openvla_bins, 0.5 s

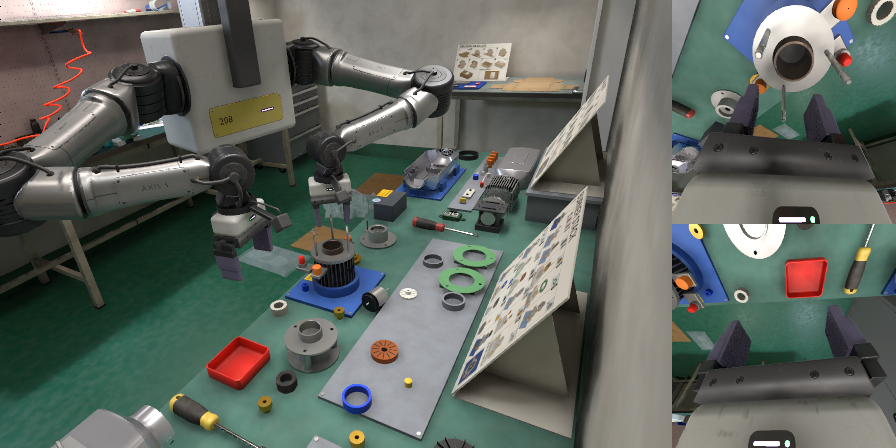R -163 63 800, 8 89 45, -39 45 -81, 94. L -8 -14 1050, 8 89 45, -99 12 -5, 57. Base. Camera 637, -8 -89 -45

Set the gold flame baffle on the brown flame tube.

128 128 128 128 128 128 255 147 97 181 122 45 86 125 128 128 128
